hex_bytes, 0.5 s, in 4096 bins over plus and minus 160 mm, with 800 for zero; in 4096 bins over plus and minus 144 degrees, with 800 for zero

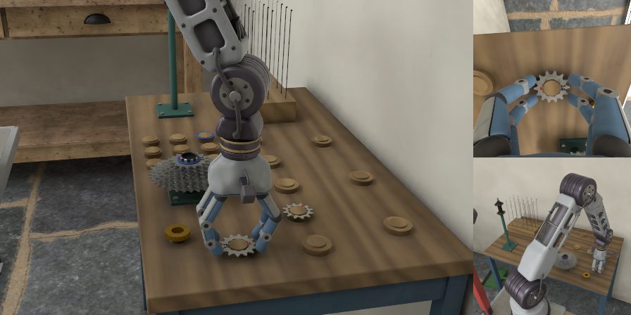R 9 496 762, 0 100 0, -99 0 -17, 50, tips 19 -33 147, 18 34 147, -18 33 147, -18 -33 147. Base. Camera 519, 1 42 91, 100 -1 0

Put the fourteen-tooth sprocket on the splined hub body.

800800800800800800AF28008467FC8007B87F680079A7FB8008597FC800800800
